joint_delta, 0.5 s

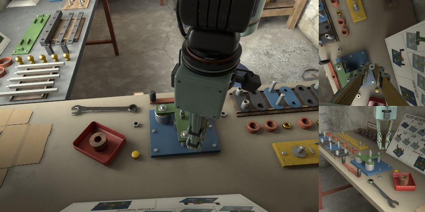R joints 24 57 74 0 49 -88, 904 -383 111, 0 0 -100, 90 -43 0, 20. Torso joints 166. Camera 1179 -469 562, -65 0 -76, 6 100 -5

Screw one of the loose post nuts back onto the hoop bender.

R513481531500491046480
